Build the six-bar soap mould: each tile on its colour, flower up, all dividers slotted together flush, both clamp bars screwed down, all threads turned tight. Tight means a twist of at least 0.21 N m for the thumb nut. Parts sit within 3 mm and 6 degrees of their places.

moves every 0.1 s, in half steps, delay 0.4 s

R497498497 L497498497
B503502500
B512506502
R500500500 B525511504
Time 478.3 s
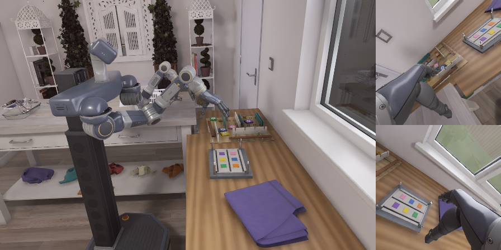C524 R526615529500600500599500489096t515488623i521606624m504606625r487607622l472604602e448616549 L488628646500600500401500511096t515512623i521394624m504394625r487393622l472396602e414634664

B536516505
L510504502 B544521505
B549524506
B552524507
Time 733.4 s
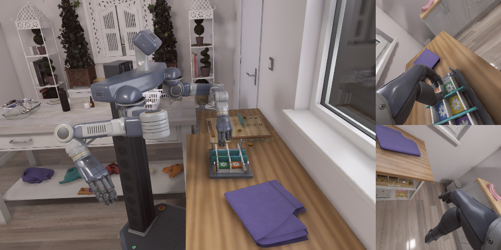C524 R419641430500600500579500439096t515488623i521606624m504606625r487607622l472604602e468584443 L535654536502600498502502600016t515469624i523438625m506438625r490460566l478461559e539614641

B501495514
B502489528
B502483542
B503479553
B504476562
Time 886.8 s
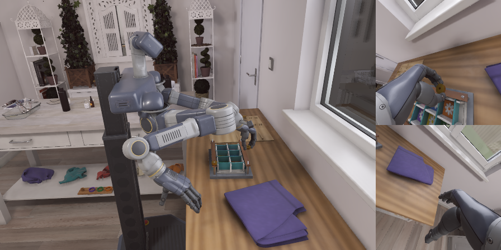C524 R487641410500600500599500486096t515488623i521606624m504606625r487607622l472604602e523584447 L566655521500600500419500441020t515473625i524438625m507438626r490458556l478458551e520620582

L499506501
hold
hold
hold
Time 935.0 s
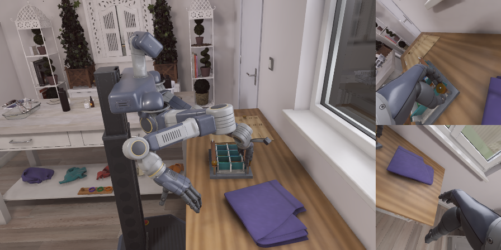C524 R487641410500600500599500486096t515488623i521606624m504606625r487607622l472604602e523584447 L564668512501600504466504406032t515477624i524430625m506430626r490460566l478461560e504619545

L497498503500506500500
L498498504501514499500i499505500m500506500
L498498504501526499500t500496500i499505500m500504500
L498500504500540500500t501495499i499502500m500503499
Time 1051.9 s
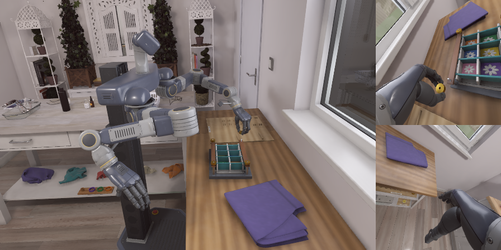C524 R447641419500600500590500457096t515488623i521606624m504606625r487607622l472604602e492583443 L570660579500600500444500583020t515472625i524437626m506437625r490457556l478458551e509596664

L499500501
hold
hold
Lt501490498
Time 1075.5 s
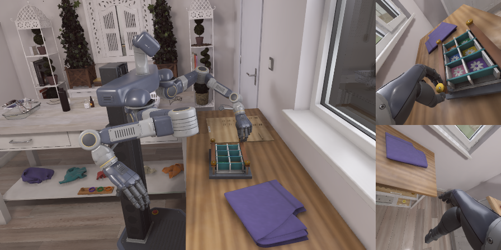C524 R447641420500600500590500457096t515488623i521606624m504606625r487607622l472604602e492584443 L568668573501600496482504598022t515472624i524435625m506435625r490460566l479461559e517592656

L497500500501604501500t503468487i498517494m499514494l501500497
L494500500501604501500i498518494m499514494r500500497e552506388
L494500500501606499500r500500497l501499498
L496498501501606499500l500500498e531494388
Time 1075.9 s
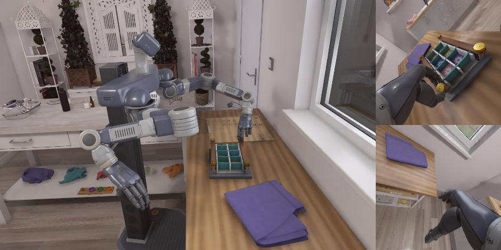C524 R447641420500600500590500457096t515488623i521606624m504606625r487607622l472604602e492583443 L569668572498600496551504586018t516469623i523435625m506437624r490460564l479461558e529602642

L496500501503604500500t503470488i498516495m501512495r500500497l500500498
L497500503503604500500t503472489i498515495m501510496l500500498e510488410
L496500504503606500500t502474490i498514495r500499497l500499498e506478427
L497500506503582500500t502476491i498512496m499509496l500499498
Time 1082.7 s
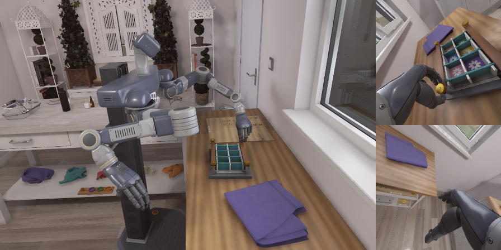C524 R447641420500600500590500457096t515488623i521606624m504606625r487607622l472604602e492584443 L568668572501600496483504599032t515477624i524430625m506430625r490460566l479461559e518592655

L499500501499522501500t500495500m500504500e510516491
L499500501499534501500t500501500i500505500m500504500
L500500500500550500500t500501500m500504500
L500500500500566500500t501487496i499505498m500504498r500500499l500500499e539534457
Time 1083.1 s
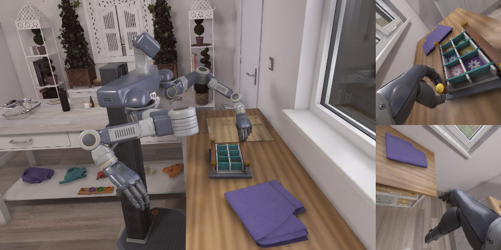C524 R447641420500600500590500457096t515488623i521606624m504606625r487607622l472604602e492584443 L568668572501600496486504599028t515475624i524432625m506432625r490460566l479461559e518593655

L499500501500582500500t503474492i498511496m500509496r500500497l500500497
L497500503501592499500t504465486i498516494m499513494l501500497e555514418
L497498500500594500500t503468487i498517494m499513494r500500497
L497498500501594501500t503468487i497519494m500514494r500500497l501499498e546506396
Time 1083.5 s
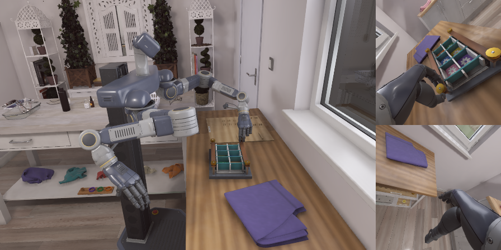C524 R447641420500600500590500457096t515488623i521606624m504606625r487607622l472604602e492584443 L568668572500600496517504598023t515474624i524436626m506437625r490460566l479461559e521598652

L496498498501596501500t503470487l500500498
L494498500501596499500t502471488i497517494r500500497l500500498e529494398
L496498501501596499500t502474490i498515495m500512495r500500497l500500498
L497498503501596499500t501476491i498513495m500509496l500499498e512488416
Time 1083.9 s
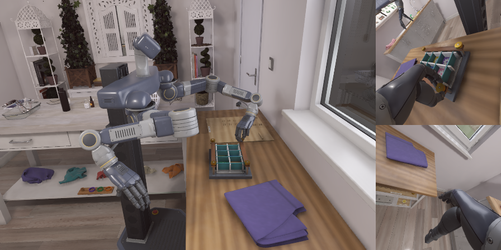C524 R447641420500600500590500457096t515488623i521606624m504606625r487607622l472604602e492584443 L569668573497600496575505566017t516469624i525436625m505438624r490460562l479461556e532602636

L497498503501594499500t501479493i497511496m500508497r500499498l500499498
L497498503501588499500t501482494i497510497m500506497l500499498e504480448
L497498503501556501500t501483495m500507497r499499499
Lt501484495i498510497r499499499l500499499
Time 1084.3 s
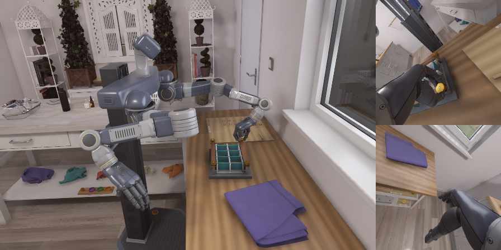C524 R447641419500600500590500457096t515488623i521606624m504606625r487607622l472604602e492584443 L568668572496600499600504499018t515470624i525436625m506438624r490460559l479460554e539602614

Lt501483495l500499499
Lt501482494i498511496r500499499
Lt501480493i498512496m500508497r500498499
Lt501479493
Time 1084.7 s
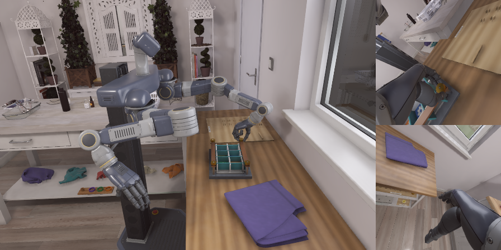C524 R447641419500600500590500457096t515488623i521606624m504606625r487607622l472604602e492583443 L568668572496600502586505449019t515470624i524436626m506437624r490459557l478459552e539598604

L497498506t502477492i498513496m500509496
Lm500510496
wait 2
L497496506500490497500t501488497i498506498m500505498
L497496506500472497500t500499500i500499500m500499500
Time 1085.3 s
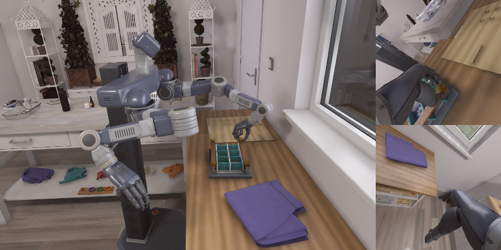C524 R447641419500600500590500457096t515488623i521606624m504606625r487607622l472604602e492583443 L568668572496600502586505450018t515470624i524436625m506437624r490457556l478458551e539598604

L497498506500436500500t500501500i500498500m500498500
L497498506499402501500t501502500i500497500m500497500e497514554
L498498507499388501500t502503500i500496500m500496500
L498498507500386500500t502503499i500495500m500495500r500501502l500501501e478512604
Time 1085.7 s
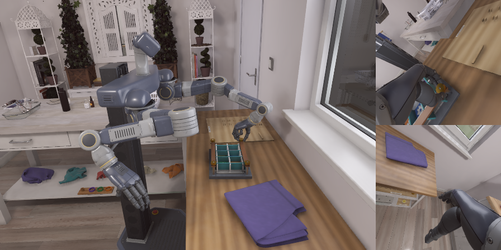C524 R447641419500600500590500457096t515488623i521606624m504606625r487607622l472604602e492583443 L568668572497600502591504458020t514471624i524436625m506437625r490457556l478458551e539599606

L497498503497384500500t501503500r500500504l501503503e469504615
L497498500497384500500i499498500m500498500r500501504l500501504
L497498500497384500500r500502506l500501503e445494615
Re503502503 L497498500497384500500r500502505l500499504e437482606
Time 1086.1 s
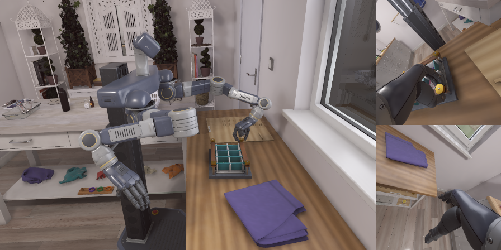C524 R447641419500600500590500457096t515488623i521606624m504606625r487607622l472604602e492584443 L568668573496600499597504524027t515475625i525433625m506433625r490457556l478458551e538601616

L499498501497384500500m500499501r500501504l501501505e433466590
L497498500497394500500
L497496500497434500500r500500502
L497496500496476498500e488484511
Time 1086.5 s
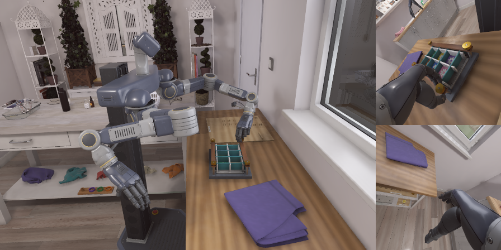C524 R447641420500600500590500457096t515488623i521606624m504606625r487607622l472604602e492583443 L568668573499600497544503590032t515477625i524430625m506430625r490459562l478460555e529600642

hold
L499500501500500500500
hold
Lt500495500i500504500m500505500
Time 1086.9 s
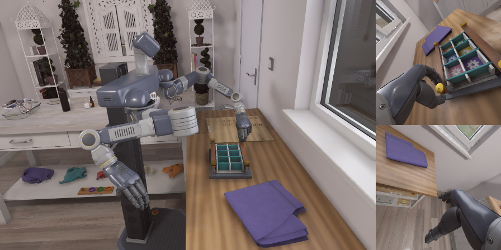C524 R446641420500600500590500457096t515488623i521606624m504606625r487607622l472604602e492583443 L568668573501600495483505599033t515477625i524430625m506429626r490460566l479461559e518592656

L499500501500504500500t500494500i500505500m500506500
L500500500500510500500i500505500m500506500
L499500499500520500500t500495500i500505500m500501500
L499502501500534500500t500497499i500501500m500503499
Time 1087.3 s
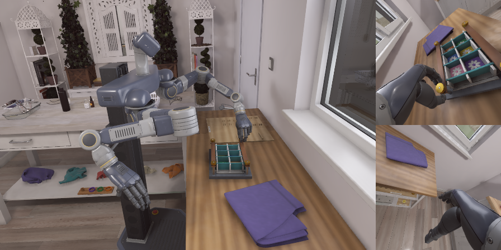C524 R447641420500600500590500457096t515488623i521606624m504606625r487607622l472604602e492583443 L568668573501600496483505598032t515477625i524430625m506429626r490460566l479461559e518592656

L499502501500552500500t501484495i499506498m500508496r500500498l500500498e528532472
Re501504501 L500500500500566500500t502473489i498512495m499514493r500500497
L500500500501580499500t502470487i498515495m499516493l501500497e551522434
L499498499501590499500t502469487i498515495m499517493r500500497
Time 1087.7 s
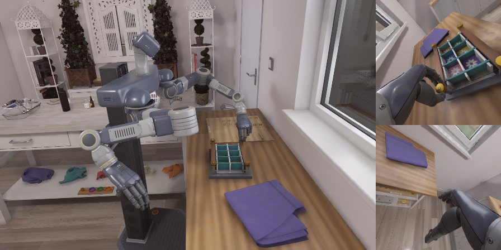C524 R447641420500600500590500457096t515488623i521606624m504606625r487607622l472604602e492583443 L568668573500600495499505600022t515471625i524435626m506434626r490460566l479461559e520596654

L499498499501596501500t502469487i498515495r500500497l501499497e554508402
L499498499501596501500
L499498499500596500500t501471488i498513496m500515494r500500497l500500498e538502393
L497498500500596500500t500473489i498512496m500514494l500500498
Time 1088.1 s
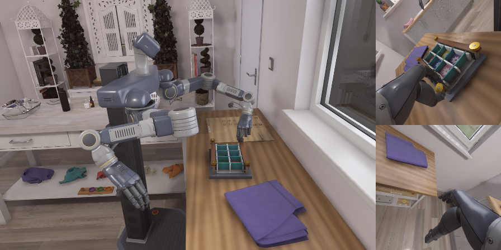C524 R447641420500600500590500457096t515488623i521606624m504606625r487607622l472604602e492584443 L568669573499600496547504588018t517469624i524436625m506435625r490460563l479461557e526600646

L496498498503596500500t500475491i498511497m500512495r500499497l500500498e520492400
L494498500503594500500t500477492i498510497l500499498
L494498500501596499500t499479492i499508497m499511496r500499498
L496498501501590499500t499480493m499509496r500499498l500499499e504482448
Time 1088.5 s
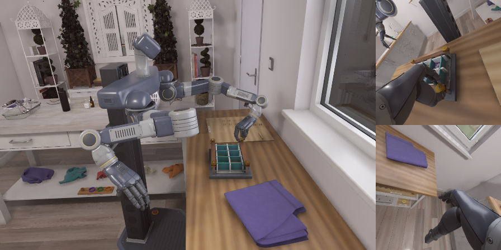C524 R447641420500600500590500457096t515488623i521606624m504606625r487607622l472604602e492584443 L568669573496600498594504534018t517469624i524437625m506436625r490460560l479460554e536602625

L496498501501556501500t499481494i499506498m499508497l500499499
Lt499480493i499507498m500509497r499499499
L496498501501504499500t499478492m500510496r499498499
Lt499477492i499508497
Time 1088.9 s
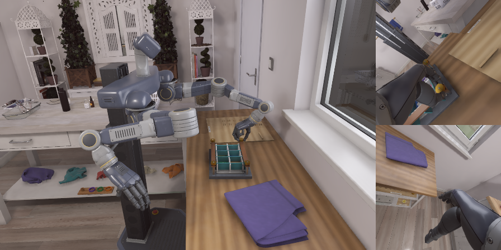C524 R447641419500600500590500457096t515488623i521606624m504606625r487607622l472604602e492584443 L568669573496600501593504464018t516470624i524437625m506436625r490459557l479459552e539600608

hold
L497498503500500500500
hold
hold
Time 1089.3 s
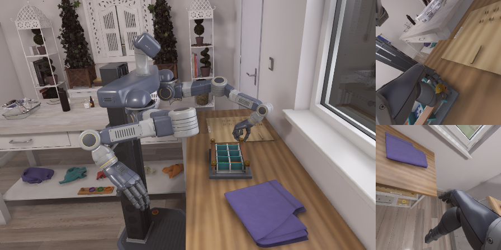C524 R447641419500600500590500457096t515488623i521606624m504606625r487607622l472604602e492584443 L568668573496600503586505449019t516470624i524437625m506436625r490457556l478458551e539598604

hold
L494498503499488499500t499480493i499507498m500509496
L493498501499470499500t499492498i499503499m500504499
L494498503500436497500t500501500i500499500m500499500e500512530
L494498503499402499500t501501500i500498500m500498500
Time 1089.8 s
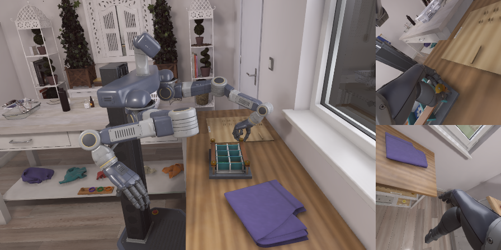C524 R447641419500600500590500457096t515488623i521606624m504606625r487607622l472604602e492584443 L568669573496600503586505449018t516470624i524437625m506436625r490457556l478458551e539599603

L496498501499388499500t501502500i500496500m500497500e490512582
L498500504500386500500t501502500i500496500m500496500
L498500504500384500500t501503500i500496501m500495500r500502504l501502502e469502615
L498498504499384499500i500497501m500497500r500501503l501503503
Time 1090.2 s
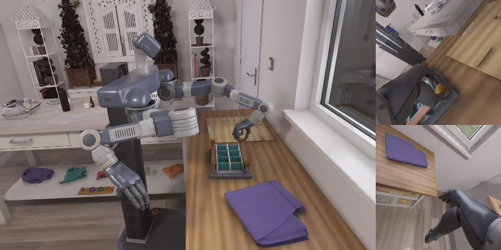C524 R447641419500600500590500457096t515488623i521606624m504606625r487607622l472604602e492584443 L568668573496600501596504472021t515472624i524437625m507436626r490457556l478458551e539600607

L498496504499384499500r500502507l500502505e443490619
L499496501497384500500t499500500i500499500r500500504
L499498501497384500500i500499500r500501503l500500503e435466589
L499498501499392499500r500500502
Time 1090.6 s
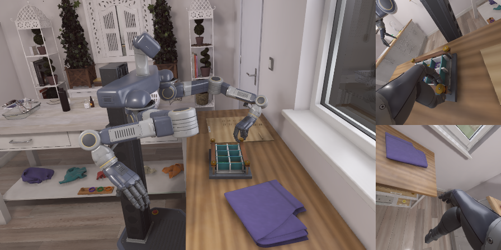C524 R447641420500600500590500457096t515488623i521606624m504606625r487607622l472604602e492585443 L568669572497600498578503563030t516476624i524432625m507430625r490458558l479460552e532602635

L497498503499434499500r500500502l501500502
L496498501496476498500r500500502
Lr500500502l501500502
L499500501500500500500
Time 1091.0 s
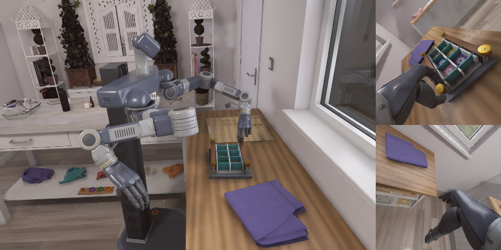C524 R447641420500600500590500457096t515488623i521606624m504606625r487607622l472604602e492584443 L568668572499600496513504599032t515477624i524431625m507430625r490459562l478461556e522598651

Lr500501501l500500501
Lt500495500i500504500m500505500r500501501
L499498501500504500500i500505500e504500496
L500500500501510499500t500495500i500505500m500505500e507504493
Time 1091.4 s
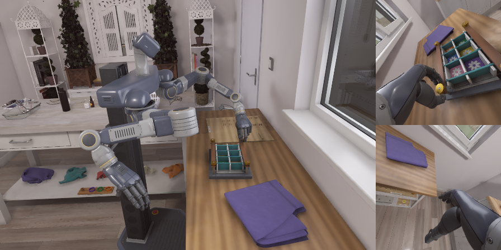C524 R447641419500600500590500457096t515488623i521606624m504606625r487607622l472604602e492584443 L568668572501600495483505598031t515477624i524430625m507430625r490459565l479461559e517593656

L500500500500520500500t500495500i500505500m500505500
L500500500500534500500t501493498i499503499m500503498e516528485
L500500500500552500500t502482494i498508497m499508496r500500497l501499498
L500500500500568500500t502473489i498513495m499512494e539528454
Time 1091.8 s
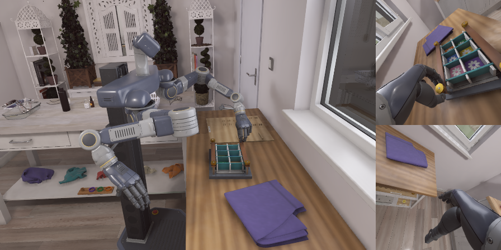C524 R447641420500600500590500457096t515488623i521606624m504606625r487607622l472604602e492584443 L568668573501600495484505599025t515473624i524433625m507433626r490460566l478461560e518593656

L500498500501580501500t502473489i498514495r500500497l501500497
L499498499503590500500t502469487i498517494m500514494r500500497l501500498e552520418
L497498497500594500500i497517494r500500497l500500498e553510403
L496498498500596500500t501471487i497516494r500500497l500500498
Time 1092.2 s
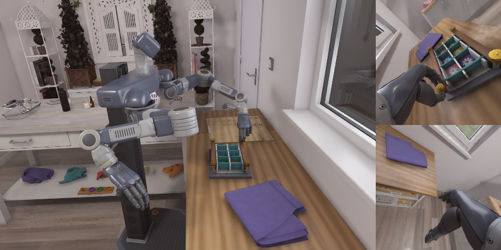C524 R447641420500600500590500457096t515488623i521606624m504606625r487607622l472604602e492584443 L568668573500600496511504599020t516471624i524435625m506436625r490460566l479461559e521598652

L497498500500596500500t501471488i497515495m500513495r500500497l500500498e539498391
L497498500501596501500t501473489i497514495m500512495l500499498
L497498500503596500500t501475490i498513496m500511495r500499497l500499498
L496498501501596499500t500476491i498512496m500511496l500499498e512490416
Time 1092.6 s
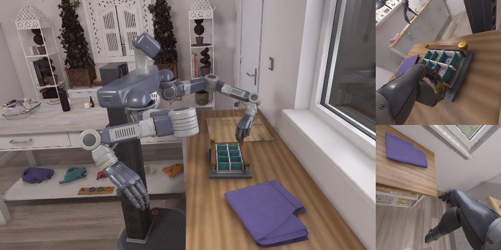C524 R447641420500600500590500457096t515488623i521606624m504606625r487607622l472604602e492584443 L568669573497600497569504572018t516469624i525436625m506437624r490460562l479460556e532602636

L496498501501596499500t500478492m500510496l500499498
L496498501503588500500i497511496m500509496r500499499e501478445
L496498501503556500500t500479493i497510497l500499499
Li498510497m500508497r500499499
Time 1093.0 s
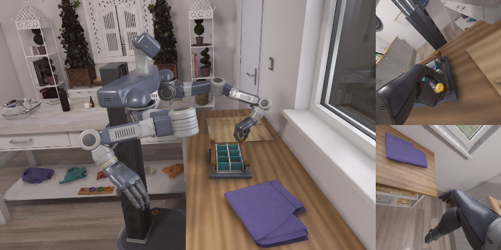C524 R447641419500600500590500457096t515488623i521606624m504606625r487607622l472604602e492584443 L568669572495600499600505508018t516469624i524436625m506437625r490460559l478460553e539602614

hold
L497498503
L497498503499498499500t500483494i498508497m500507497r500499500
L496496504499488499500t500494498i499503499m500502499
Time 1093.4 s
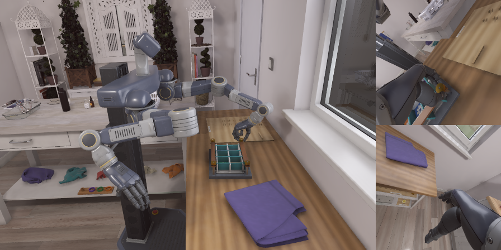C524 R447641419500600500590500457096t515488623i521606624m504606625r487607622l472604602e492584443 L568669572496600503586505450019t516470624i524436625m506437625r490459557l478458551e539598603

L496496504499472499500t500501500i500499500m500499500r500501500
L497498503499436499500t500502500i500498500m500498500r500501500
L498498504501402499500t501502500i500496500m500496500e497514554
L498498507500388500500t501503500i500495500m500495500
